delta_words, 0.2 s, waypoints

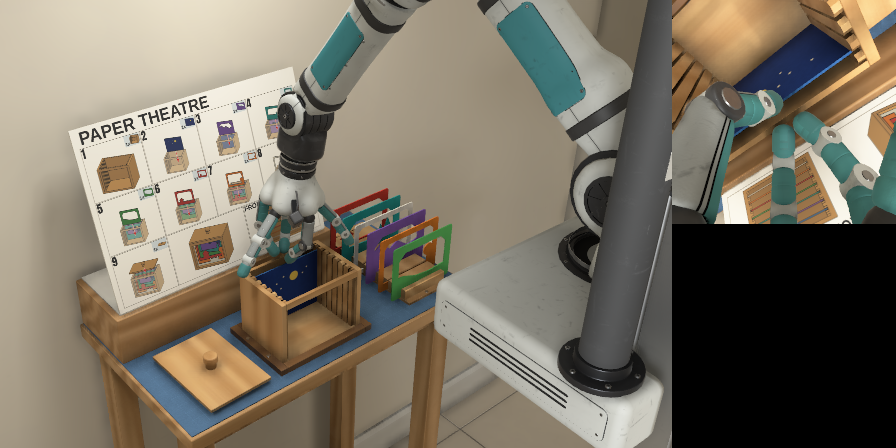R -74 811 1235, -14 99 -2, -64 -7 77, 15, tips 0 -15 147, 110 -36 131, 9 12 147, -9 12 147, -110 -36 131. Base. Camera 1757, 1 52 85, 100 -1 0

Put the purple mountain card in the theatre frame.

R right 11 up 17 away 8 close 1t500500500i502499498m500500500r500500500l498499498 B500500500
